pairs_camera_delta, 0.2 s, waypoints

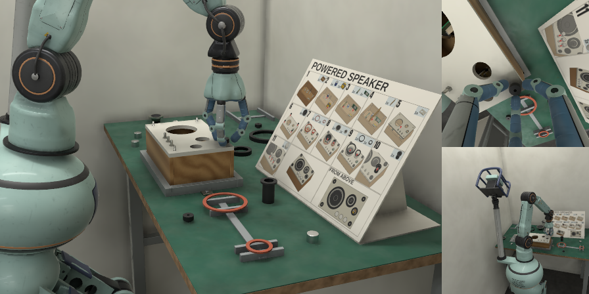R 8 -23 1218, -1 95 32, 74 22 -64, 28, tips 0 -22 146, 19 11 147, -18 11 147. Base. Camera 481, 0 -95 -32

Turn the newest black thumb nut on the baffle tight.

position x=+0 y=+1 z=+0 rotation rx=+0.6 ry=-28.5 rz=-9.4 grip=+1 thumb thumb_x=+0 thumb_y=+0 thumb_z=+0 index index_x=+0 index_y=+0 index_z=+0 middle middle_x=+1 middle_y=+0 middle_z=+0 | base forward=+0 left=+0 turn_left=+0.0
